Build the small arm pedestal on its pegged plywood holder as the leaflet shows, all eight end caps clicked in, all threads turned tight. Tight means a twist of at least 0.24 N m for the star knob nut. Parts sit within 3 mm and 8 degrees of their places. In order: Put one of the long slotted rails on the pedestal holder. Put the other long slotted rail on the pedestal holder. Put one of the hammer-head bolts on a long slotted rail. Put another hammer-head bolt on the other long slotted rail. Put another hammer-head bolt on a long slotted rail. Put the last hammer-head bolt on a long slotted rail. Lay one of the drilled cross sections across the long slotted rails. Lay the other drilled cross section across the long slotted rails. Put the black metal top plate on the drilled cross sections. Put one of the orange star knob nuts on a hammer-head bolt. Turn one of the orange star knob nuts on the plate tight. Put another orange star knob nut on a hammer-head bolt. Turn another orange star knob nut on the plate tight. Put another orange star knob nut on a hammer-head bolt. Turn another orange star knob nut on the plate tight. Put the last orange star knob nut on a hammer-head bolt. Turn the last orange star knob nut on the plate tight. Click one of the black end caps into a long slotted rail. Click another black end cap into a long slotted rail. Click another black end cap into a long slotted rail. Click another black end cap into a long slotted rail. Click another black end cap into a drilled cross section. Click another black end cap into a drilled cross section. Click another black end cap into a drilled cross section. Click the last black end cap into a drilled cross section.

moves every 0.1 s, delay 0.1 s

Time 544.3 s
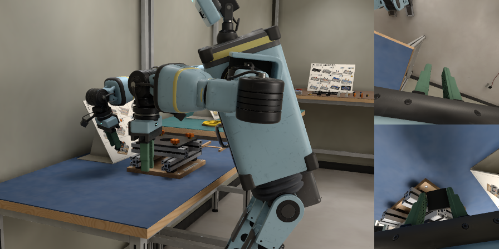C510 R431605709530591529432500573039e469538745 L476579542500600499476500403022e539528499

R524512459512468490500e479486450
R533515472509477494500e488486466
R535514484505487497500e495492484
R523509493502495499500
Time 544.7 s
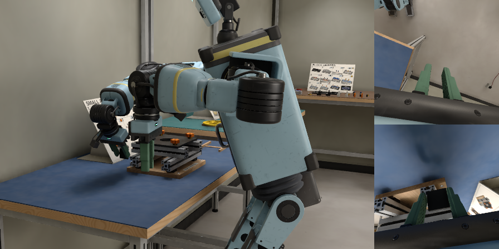C510 R444611696524582552410499544039e463532730 L476579542500600500476500403022e539528499

R508503498
hold
hold
R502507501
